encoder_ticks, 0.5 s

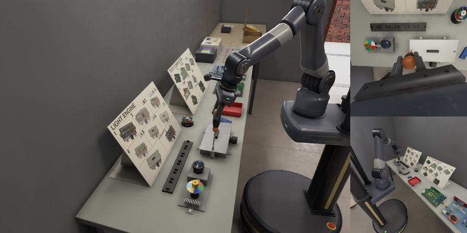R joints -33 35 78 -9 52 31, 525 274 235, 28 3 -96, 13 -99 0, 31. Torso joints 536. Base. Camera 561 1155 771, 12 -84 -53, -99 -14 -2
1667,2445,2936,1942,2645,2400,31,536,0,0,2048

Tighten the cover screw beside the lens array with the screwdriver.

1649,2470,2902,1893,2703,2688,22,536,0,0,2048
